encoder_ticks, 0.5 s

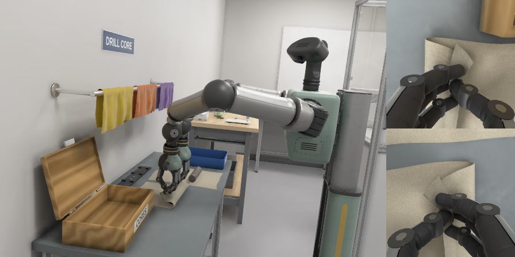R joints 102 -8 -115 67 -69 20 -14, 564 75 60, 1 0 -100, -100 -1 -1, 0, tips 0 -8 145, 23 -8 142, 0 8 148, -23 -3 144. L joints 106 35 -119 94 -70 12 -32, 563 228 59, 0 0 -100, 100 1 0, 0, tips 0 8 144, 23 7 142, 0 -7 148, -23 5 144. Torso joints 698. Base. Camera 209 1459 534, 21 -96 -17, -97 -23 7
3206,1959,739,2814,1260,2277,1885,0,0,-8,145,23,-8,142,0,8,148,-23,-3,144,3251,2448,698,3116,1254,2179,1685,0,0,8,144,23,7,142,0,-7,148,-23,5,144,698,0,0,2048

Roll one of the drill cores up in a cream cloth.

3202,1943,724,2774,1260,2292,1858,32,0,-26,145,23,22,147,0,24,146,-23,23,146,3244,2436,696,3084,1256,2187,1673,32,0,26,145,23,-23,147,0,-24,147,-23,-22,147,698,0,0,2048
